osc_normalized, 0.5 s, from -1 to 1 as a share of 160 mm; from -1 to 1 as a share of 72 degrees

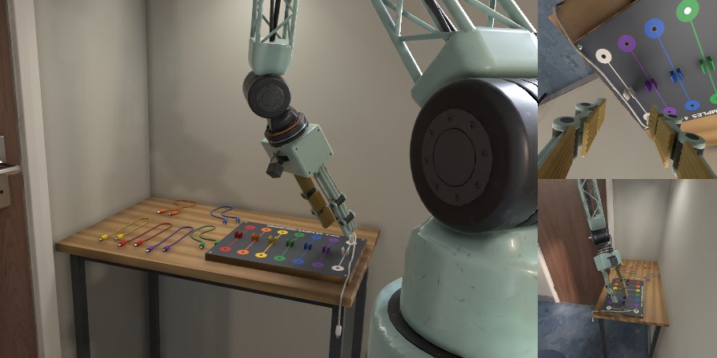R 305 -554 905, -38 -38 -84, 78 -62 -7, 64. Base. Camera 85 531 1284, 32 -91 -25, -94 -34 3

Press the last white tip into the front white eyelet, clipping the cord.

[-0.008, 0.410, -0.030, 0.234, -0.015, 0.215, 0.27, 0.000, 0.000, 0.000]
